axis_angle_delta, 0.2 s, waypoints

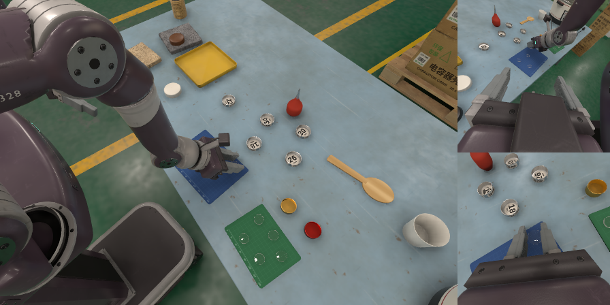R 448 -233 35, 61 -31 -73, -45 -90 0, 29. L 307 68 198, 34 -83 -44, -89 -44 13, 94. Camera 233 -453 627, 33 38 -87, 69 -72 -5

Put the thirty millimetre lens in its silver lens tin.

right position: 3.0 -0.9 1.6; rotation: -0.19 -0.64 0.75 0.7; gripper: 2.7
left rotation: 0.33 -0.74 0.59 0.1
